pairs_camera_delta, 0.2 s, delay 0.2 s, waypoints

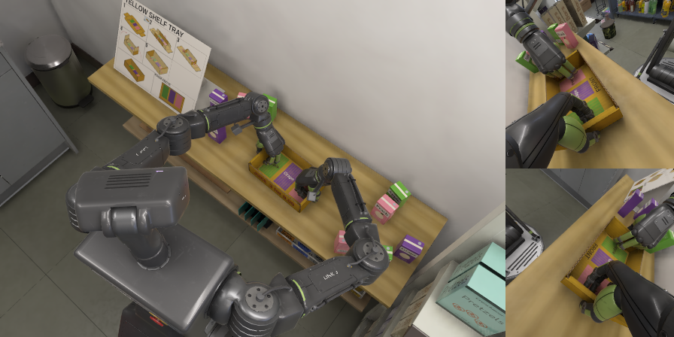R 186 92 1418, 19 62 76, -75 -40 52, 23, tips 15 27 124, 24 65 124, 6 65 125, -10 41 64, -22 39 59. L 41 -35 1488, -17 45 88, -71 -68 21, 12, tips 17 -30 124, 23 -57 123, 6 -57 123, -9 -43 51, -22 -42 51. Base. Camera 2116, -1 -47 -88

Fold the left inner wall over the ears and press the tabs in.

R: position x=+1 y=+1 z=+4 rotation rx=-1.2 ry=+0.2 rz=-0.1 grip=+8 thumb thumb_x=+0 thumb_y=-2 thumb_z=+0 index index_x=+0 index_y=+6 index_z=+1 middle middle_x=+0 middle_y=+6 middle_z=+1 ring ring_x=+0 ring_y=+0 ring_z=+2 little little_x=+0 little_y=+0 little_z=-1 | L: position x=-6 y=+2 z=+4 rotation rx=-1.9 ry=-0.9 rz=-0.4 grip=-11 thumb thumb_x=+3 thumb_y=-40 thumb_z=-19 index index_x=-2 index_y=+12 index_z=-5 middle middle_x=-1 middle_y=+11 middle_z=-6 ring ring_x=-1 ring_y=+0 ring_z=+6 little little_x=+1 little_y=+0 little_z=+0 | base forward=+0 left=+0 turn_left=+0.0
